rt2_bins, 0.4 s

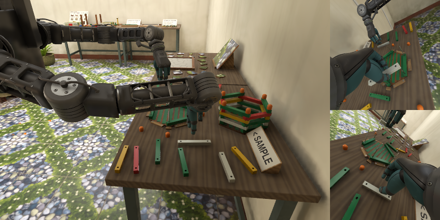R 675 -300 867, 0 0 -100, 16 99 0, 27, tips 15 26 124, 24 68 125, 6 68 126, -10 40 66. L 604 16 938, 0 0 -100, -26 97 0, 11, tips 15 -35 124, 23 -61 125, 6 -61 125, -10 -43 55. Base. Camera 482 -897 1280, 13 87 -48, 99 -16 -1

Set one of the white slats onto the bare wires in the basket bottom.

0 128 128 128 128 128 128 184 128 128 128 128 128 128 128 128 128 128 128 128 129 120 125 128 128 128 255 128 128 128 128 128 128 128 128 128 128 128 128 128 128 128
